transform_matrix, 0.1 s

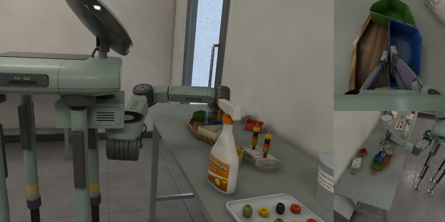R 669 415 987, 3 68 -73, 100 -5 0, 3. Base. Camera 230 -892 1416, 15 95 -27, 99 -14 5
matrix: 0.033 0.999 0.033 0.669 0.729 -0.047 0.683 0.415 0.684 0.001 -0.730 0.987; gripper: 0.003
base: 0.000 0.000 0.000

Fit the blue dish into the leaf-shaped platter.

matrix: 0.032 0.999 0.034 0.669 0.729 -0.046 0.683 0.415 0.684 0.003 -0.729 0.985; gripper: 0.000
